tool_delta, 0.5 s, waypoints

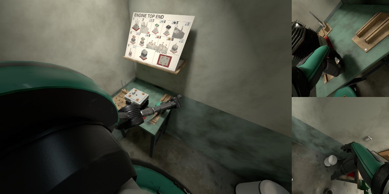R 579 147 -105, 0 100 0, 68 0 73, 96, tips 15 -12 123, 21 106 124, 4 106 125, -13 107 122, -28 104 102. L 121 663 492, -2 100 -2, 75 0 -66, 15, tips 15 -25 124, 15 -65 125, 6 -45 63, -10 -43 56, -22 -42 52. Base. Head 43 45. Camera 680, 0 71 71, 100 0 0

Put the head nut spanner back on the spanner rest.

R500500500t500500500 L500500501500500500501t500501500i500499500m500500500r500500500l500500500 B500500500
